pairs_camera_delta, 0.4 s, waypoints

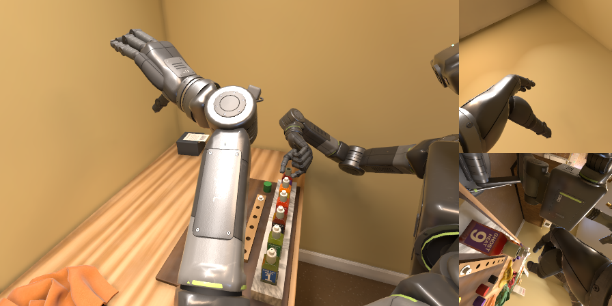R 187 60 730, -63 68 -36, 72 35 -59, 11, tips 15 28 124, 15 66 125, 6 43 74, -10 42 65, -21 39 59. L -158 -143 436, -73 2 68, 29 92 28, 96, tips 15 12 123, 21 -106 124, 4 -106 125, -13 -107 122, -28 -104 102. Camera 574, -2 -87 -49

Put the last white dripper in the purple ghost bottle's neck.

R: position x=-21 y=-6 z=+5 rotation rx=-5.0 ry=+29.7 rz=-18.1 grip=+1 thumb thumb_x=+0 thumb_y=+0 thumb_z=+0 index index_x=-1 index_y=+0 index_z=+0 middle middle_x=+0 middle_y=+1 middle_z=+1 ring ring_x=+0 ring_y=-1 ring_z=+1 little little_x=+0 little_y=+0 little_z=+0 | L: position x=+0 y=+0 z=+0
